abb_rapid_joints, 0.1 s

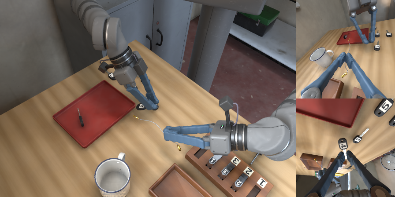R joints 70 41 -65 90 -112 89 104, 594 -114 971, 7 54 -84, -99 -3 -10, 6. L joints 69 18 -64 50 -75 75 -128, 694 -34 999, 3 -92 -38, -87 17 -47, 0. Camera 1046 7 1586, -59 -18 -78, -32 95 3
T_ROB_R: MoveAbsJ [69.7,40.5,-65.1,90.3,-111.8,89.4,104.4], vmax, fine, tool0;
T_ROB_R: g_MoveTo 5.9;
T_ROB_L: MoveAbsJ [69.1,17.7,-63.9,50.3,-74.5,74.8,-127.9], vmax, fine, tool0;
T_ROB_L: g_MoveTo 0.0;

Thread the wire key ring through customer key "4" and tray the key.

T_ROB_R: MoveAbsJ [64.6,46.5,-59.4,87.6,-98.4,86.8,74.1], vmax, fine, tool0;
T_ROB_R: g_MoveTo 0.0;
T_ROB_L: MoveAbsJ [69.1,17.7,-63.9,50.2,-74.5,74.9,-128.0], vmax, fine, tool0;
T_ROB_L: g_MoveTo 0.1;
